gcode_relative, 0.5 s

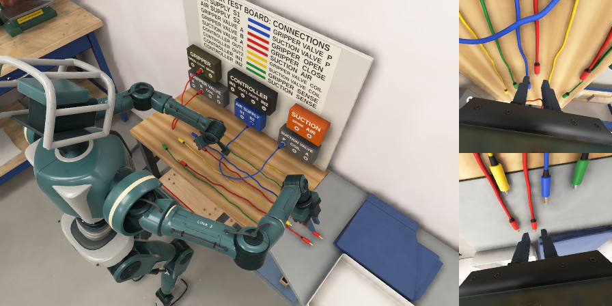R 449 -586 57, 5 -49 -87, 100 8 1, 24. L 460 -38 58, 12 49 -86, -97 23 0, 26. Base. Camera -82 -668 1105, 44 40 -81, 66 -75 -1

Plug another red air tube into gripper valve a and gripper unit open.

T1 G91 G1 X-0.3 Y-1.8 Z-1.6 A0.2 B0.3 C-0.2 S23.7
T2 G91 G1 X-0.3 Y-1.0 Z-2.4 A0.3 B0.3 C0.3 S25.7
